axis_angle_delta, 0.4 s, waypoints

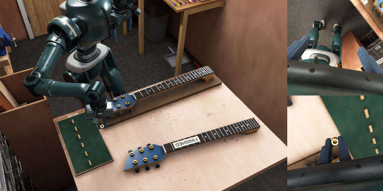R 461 -451 1060, 0 0 -100, -71 -71 0, 15. L 284 -52 1245, 0 0 -100, 0 -100 0, 110. Base. Camera 1033 -986 2036, -38 58 -72, 83 56 0

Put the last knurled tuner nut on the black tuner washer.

right position: -3.1 6.9 0.1; rotation: 0.01 0.01 1.00 39.0; gripper: 1.0
base: 0.0 0.0 0.0
